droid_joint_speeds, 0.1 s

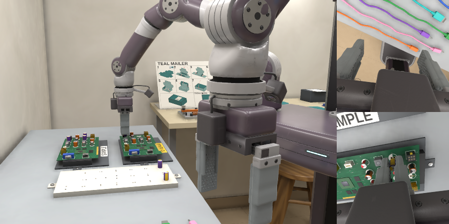R joints 58 36 23 80 0 41 -41, 299 -572 43, 0 0 -100, -29 -96 0, 11. L joints -6 14 22 101 0 43 6, 429 149 132, 0 0 -100, 0 -100 0, 94. Torso joints 656. Base. Camera 687 447 319, -47 -86 -19, -88 48 0

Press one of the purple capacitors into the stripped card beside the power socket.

[0.01, 0.07, 0.03, -0.03, 0.00, -0.07, -0.01, 1.00, 0.00, 0.00, 0.00, 0.00, 0.00, 0.00, 0.00, 0.00, 0.000, 0.000, 0.000, 0.00]
